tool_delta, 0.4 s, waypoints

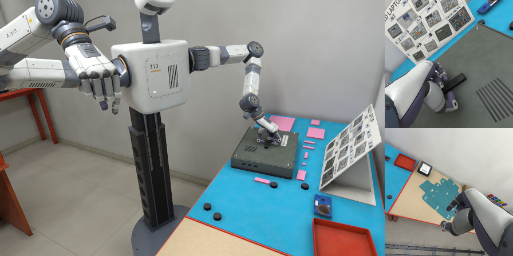R -195 172 517, 0 100 0, 73 0 -68, 15, tips 15 25 125, 15 68 125, 6 43 74, -10 41 66, -22 39 60. L 337 576 1038, 1 100 -1, -88 1 47, 16, tips 17 -25 107, 18 -68 108, 6 -43 72, -10 -40 62, -22 -40 56. Base. Camera 628, -2 41 91, 100 5 0

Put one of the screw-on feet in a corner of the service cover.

R500500500500500500499t500501500i500500500m500500500r500500500l500500500 L501499465500500500499t500500500i500500500m500500502r500500503l500500502 B500500500
